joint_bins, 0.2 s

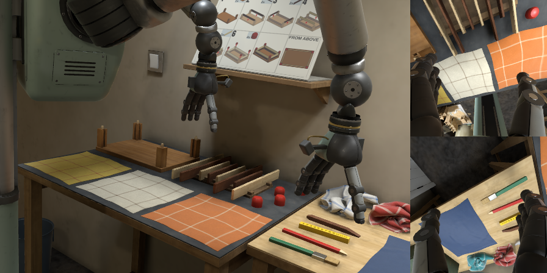R joints -53 132 28 104 -53 16 48, 506 -382 168, 0 0 -100, 0 100 0, 126, tips 0 -75 145, 23 74 147, 0 74 147, -23 74 147. L joints 126 23 -132 117 -53 18 -92, 467 130 221, 0 0 -100, 1 -100 0, 126, tips 0 75 145, 23 -73 147, 0 -73 147, -23 -73 147. Torso joints 791. Base. Camera -138 -969 480, 48 85 -24, 88 -47 9

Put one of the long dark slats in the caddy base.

128 128 128 129 128 127 128 255 128 128 128 128 128 128 128 128 128 128 128 128 118 140 134 131 118 116 132 230 128 123 128 128 134 128 128 134 128 128 134 128 129 128 128 128
